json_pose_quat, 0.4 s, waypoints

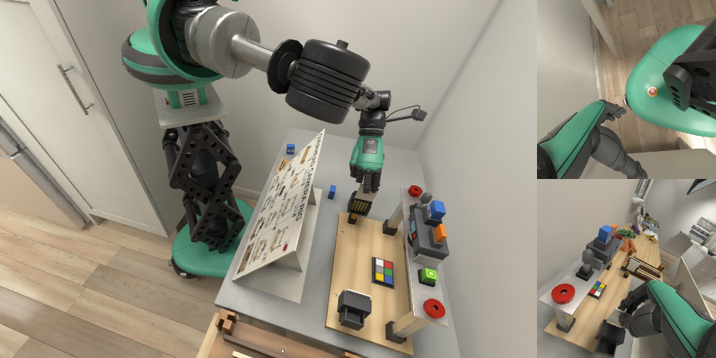R 360 -469 1004, 13 -16 -98, -68 -73 3, 0, tips 16 42 123, 24 54 126, 6 55 125, -10 43 56, -22 42 51. L 71 270 516, -64 5 -76, -74 23 64, 96, tips 15 12 123, 21 -106 124, 4 -106 125, -13 -107 122, -28 -104 102. Base. Camera -77 -771 1484, 28 64 -72, 92 -38 3
{"right": {"position": [0.360, -0.469, 1.004], "rotation": [0.052, 0.927, -0.360, 0.090], "gripper": 0.000, "thumb": [0.016, 0.042, 0.123], "index": [0.024, 0.054, 0.126], "middle": [0.006, 0.055, 0.125], "ring": [-0.010, 0.043, 0.056], "little": [-0.022, 0.042, 0.051]}, "left": {"position": [0.071, 0.270, 0.516], "rotation": [0.253, 0.577, -0.741, -0.232], "gripper": 0.096, "thumb": [0.015, 0.012, 0.123], "index": [0.021, -0.106, 0.124], "middle": [0.004, -0.106, 0.125], "ring": [-0.013, -0.107, 0.122], "little": [-0.028, -0.104, 0.102]}, "base": [0.000, 0.000, 0.000]}

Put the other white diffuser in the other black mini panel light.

{"right": {"position": [0.363, -0.465, 0.989], "rotation": [0.068, 0.923, -0.370, 0.080], "thumb": [0.019, 0.055, 0.118], "index": [0.022, 0.044, 0.122], "middle": [0.006, 0.047, 0.121], "ring": [-0.011, 0.043, 0.056]}, "left": {"position": [0.070, 0.271, 0.516]}}
